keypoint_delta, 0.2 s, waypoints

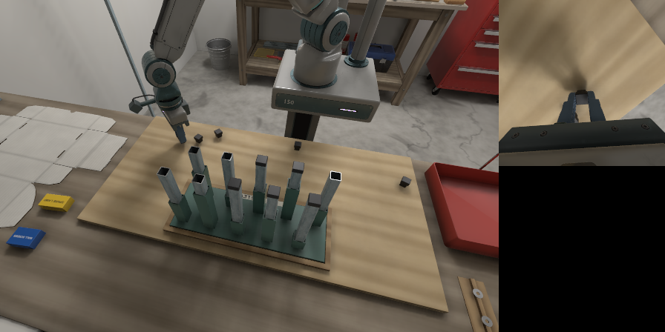R -220 514 542, 0 100 0, -54 0 84, 20. Base. Camera 559, -1 77 63, 100 1 0

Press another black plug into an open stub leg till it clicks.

R506472471490499517509499482 B500500500
